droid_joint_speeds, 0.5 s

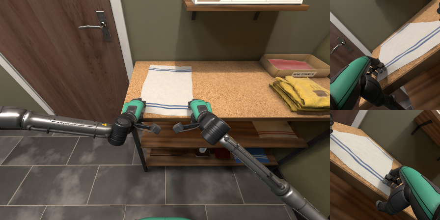R joints 22 33 -37 117 -10 -60 50, 545 -118 801, 41 1 -91, 91 6 41, 48, tips 15 16 124, 21 78 125, 4 79 125, -12 79 122, -28 81 109. L joints 98 42 -123 116 1 -64 111, 549 102 797, 42 -3 -91, -90 7 -42, 68, tips 15 -6 125, 21 -88 126, 4 -89 125, -13 -88 122, -27 -89 109. Torso joints 208. Base. Head 0 38. Camera 158 0 1256, 68 0 -74, 0 -100 0

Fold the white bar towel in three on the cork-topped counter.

[-0.01, 0.00, 0.00, 0.02, 0.00, -0.01, 0.00, 0.60, 0.000, 0.010, 0.000, 0.000, -0.010, 0.000, 0.000, -0.009, 0.001, 0.000, -0.010, 0.000, 0.000, -0.011, 0.000, 0.00, 0.00, 0.00, 0.01, -0.01, -0.02, 0.00, 0.37, 0.000, -0.008, 0.000, 0.000, 0.008, 0.000, 0.000, 0.008, 0.000, 0.000, 0.011, 0.000, 0.000, 0.009, 0.000, 0.000, 0.000, 0.000, 0.000, 0.00, 0.00]
